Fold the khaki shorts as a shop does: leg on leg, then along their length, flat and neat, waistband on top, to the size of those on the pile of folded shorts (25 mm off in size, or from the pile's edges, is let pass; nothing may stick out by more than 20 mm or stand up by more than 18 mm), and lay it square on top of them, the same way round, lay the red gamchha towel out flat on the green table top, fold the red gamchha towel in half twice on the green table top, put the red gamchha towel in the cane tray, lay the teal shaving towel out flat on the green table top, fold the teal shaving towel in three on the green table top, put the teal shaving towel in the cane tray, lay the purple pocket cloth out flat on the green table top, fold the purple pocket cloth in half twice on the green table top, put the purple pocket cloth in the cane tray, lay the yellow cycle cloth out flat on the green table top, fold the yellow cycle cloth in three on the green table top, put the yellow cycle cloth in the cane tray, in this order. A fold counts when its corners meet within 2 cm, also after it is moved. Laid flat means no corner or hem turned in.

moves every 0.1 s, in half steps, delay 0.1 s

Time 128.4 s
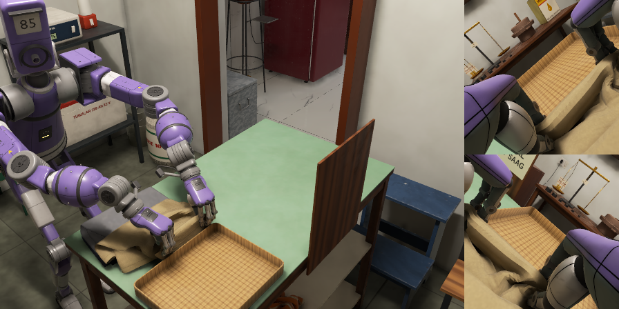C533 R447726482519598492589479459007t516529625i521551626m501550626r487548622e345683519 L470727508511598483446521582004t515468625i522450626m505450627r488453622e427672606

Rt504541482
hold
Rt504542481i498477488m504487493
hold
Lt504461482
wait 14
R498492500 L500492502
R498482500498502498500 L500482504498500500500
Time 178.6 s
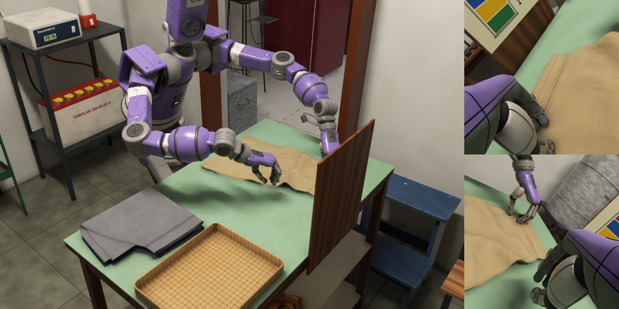C533 R526721555521598498597480511002t516541622i521558624m504559624r488562622e421685564 L580736593500600500485500599020t515471624i521436625m504436625r487441622e546670681

R567498510494524506500
R569500510494526506500
R575504512494526506500
R579506509494524506500i500501500
R583510509496524508500
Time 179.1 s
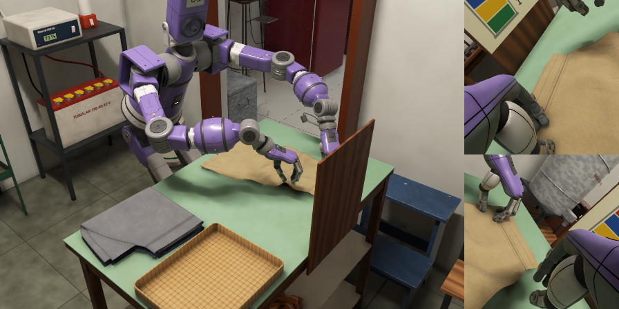C533 R545722558513599490599486491014t515533625i521561626m504562625r488562622e441683569 L580736593500600500485500599020t515471624i521436625m504436625r487441622e546670681

R585514509496526508500
R577518509494526508500
R567524508494526508500
R546526505496522506500
R526532502496518506500
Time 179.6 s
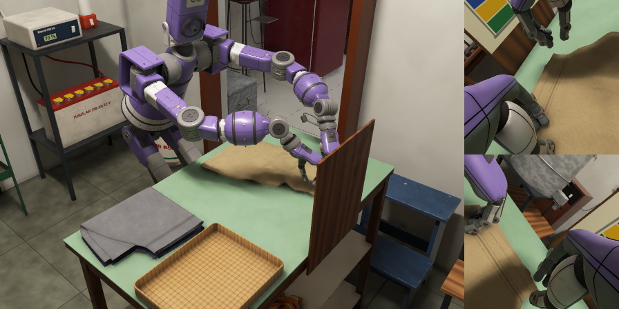C533 R562726559503599486595493470014t515533625i521561625m504562625r488562622e463681583 L580736593500600500485500599020t515471624i521436625m504436625r487441622e546670681

R510538499498512504500
R504536500
R500524500
R500510500
hold
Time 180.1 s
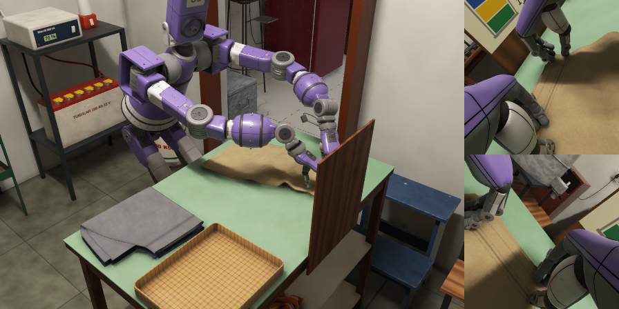C533 R564733559501599485593494465014t515533625i521561625m504562625r488562622e467682587 L580736593500600500485500599020t515471624i521436625m504436625r487441622e546670681

hold
R500504500
R500508500
R500512500
R500514500
R500514500
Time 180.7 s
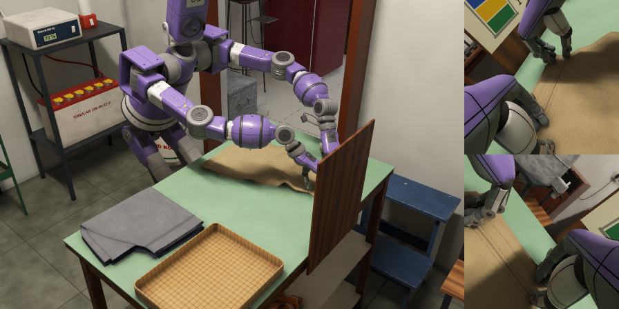C533 R564735559501599485593494465014t515533625i521561625m504562625r488562622e467683587 L580736593500600500485500599020t515471624i521436625m504436625r487441622e546670681

R500512500
hold
hold
R502506498500500498500 L502502498
R504506494 L504502496
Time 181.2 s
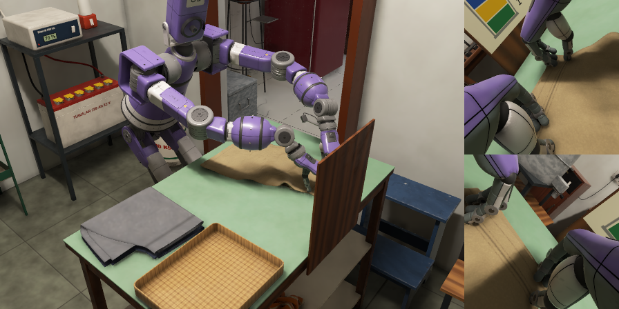C533 R564736559502599485593493465014t514532625i521561625m504562625r488562622e467684588 L580736593500600500485500599020t515471624i521436625m504436625r487441622e546670680

R505506490498500496500t501500499 L506502496
R509504487498500496500t501500499 L508502496i501500500
R509504485498500494500 L510502493
R511504483498498494500 L510502493
R509504483498498494500 L510502493
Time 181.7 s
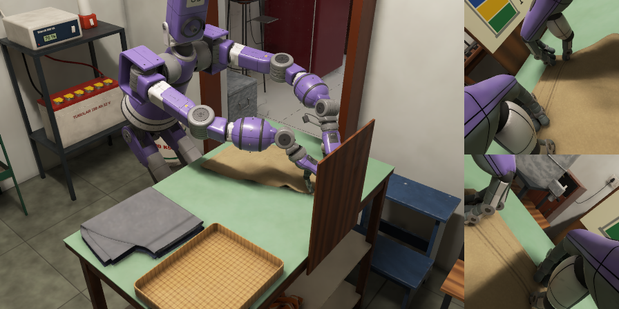C533 R566736556506598483593488466014t515532624i521560625m504562625r488562622e468684589 L582736591500600500485500599020t515471624i522437625m504436625r487441622e544672678

R511504483498500494500r500498500 L508502494i499500500
R511504485496500492500t500504499i500498499m500499499r500494500 L510502493
R511504485t500508498i500495499m500497499 L510502495t500499500
R507504486498500494500t500510497i500494498 L508504496
R505504490t500510497m500497499 L506502498
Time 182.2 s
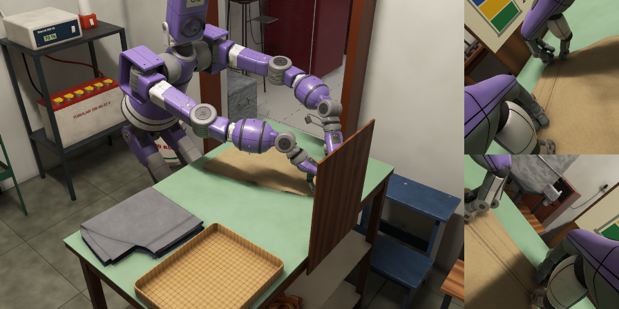C533 R569736553511598481593483466006t517537622i521557624m504559624r487557622e470684591 L584736590500600500485500599020t515471624i521437625m504436625r487441622e542673674

R504502494t499506499r500499500 Lr500501500
Rt499500500
Rt499496502i500501501m500500501r500499500
Rt499495502r500499500
Rt499495502i500502501m500501501r500499500
Rt500497501i500501501r500498500
R498490500t500494502i500506502m500504501r500504501 L500492500t500503501i500496501m500496501r500496500
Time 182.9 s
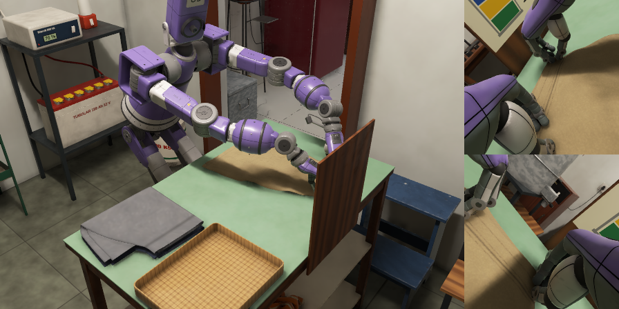C533 R569736552512597481592482466004t515539623i521556624m504558625r488555622e471683592 L584736590500600500485500599019t515471624i521437625m504437625r487442622e542673673

R494474502t499481502i500518502m500516501r499518502 L500474500t499513501i500486501m500486501r500485501
R490456509t499470501i500525501m500525501r500529501e474486465 L496454502500498500500t500522500i500477500m500477500r500474500
R485444513t500472500i500527500m500520500r500530499e470480460 L492442504500496500500t500521499i500478499m500482500
R477440515504504502500i500518499m500516499 L492440508498490500500t500514499m500486499
R471446514508508502500m500509499 L491444513498480498500m500494500r500491499
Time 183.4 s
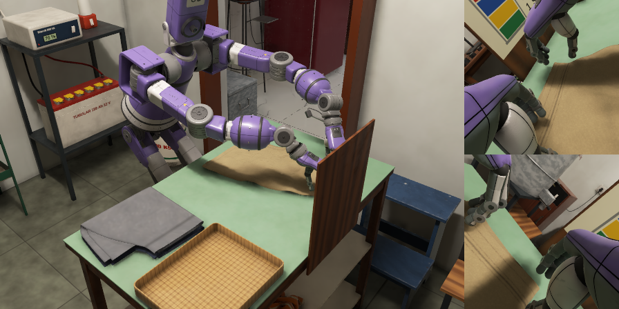C533 R567727554512597480592482466059t515509625i521584626m504582626r487584623e464680584 L583726590500600500483500599062t515492625i521414625m504415625r487417622e545665679

R465450512510510503500 L487450517498474498500e517436547
R456452509508510504500 L483452519498472500500e510432539
R446454507510510503500 L481454525498472500500
R440460504510510503500 L482458527498472500500
R434464502510510503500 L480464531498474500500
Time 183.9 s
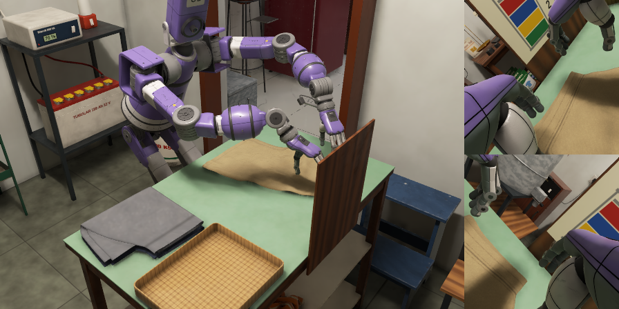C533 R556714557508599487589487457070t515505624i521589625m504589625r487590622e454678574 L580714596502600498461503592070t515496624i521411625m504411625r487411621e548649690

R426468500510510503500 L478466535498472502500
R416474501510510505500e434490464 L474472540498472500500e501464542
R410480499510510505500e428490464 L474476542498472500500e503474544
R420486499508510504500 L478484537498476500500e502486538
R434492498506508504500 L482490531498482500500
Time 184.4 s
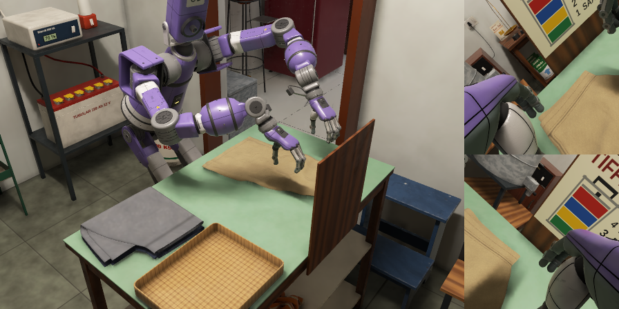C533 R535707558505600495585493448070t515505624i521589625m504589625r487590622e436676566 L574706605503600496440505580070t515496624i521411625m504411625r487410621e548640700

R462498500 L489496517498490500500
R484500499504502502500
L500502500
L500502500
hold
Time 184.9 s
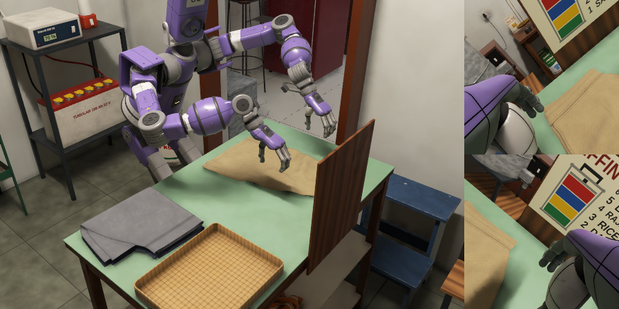C533 R528706558504600498583495445070t515505624i521589625m504589625r487590622e432676564 L572705609504600495435506576070t515496624i521411625m504411625r487410621e548639702

B494500500
B480500500
B464500499
B451500499
B447500499
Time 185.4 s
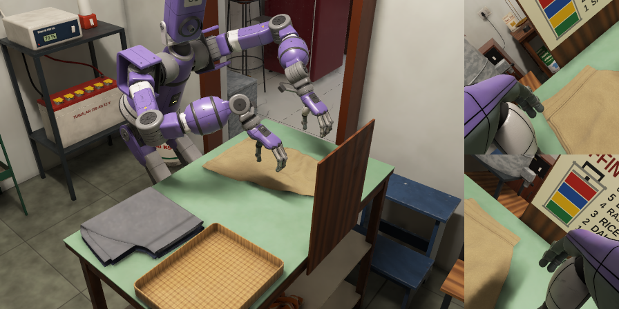C533 R521707564503600498583496445070t515505624i521589625m504589625r487590622e423676573 L565706614503600496435505576070t515496624i521411625m504411625r487410621e539639710

L498498500500498500500 B452500499
B464500499
R504506496 B480500500
hold
hold
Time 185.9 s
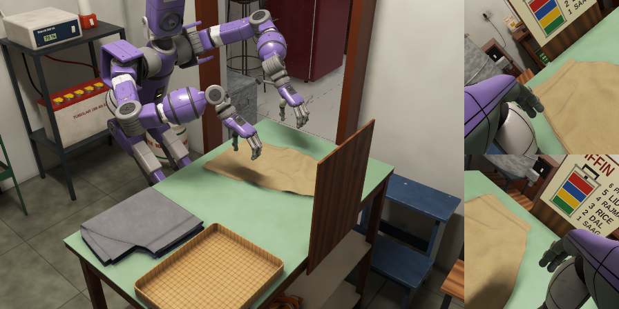C533 R505706577504600497583495445070t515505624i521589625m504589625r487590622e410676583 L549705627504600495435506575070t515496624i521411625m504411625r487410621e527639721

hold
hold
hold
hold
L502502500
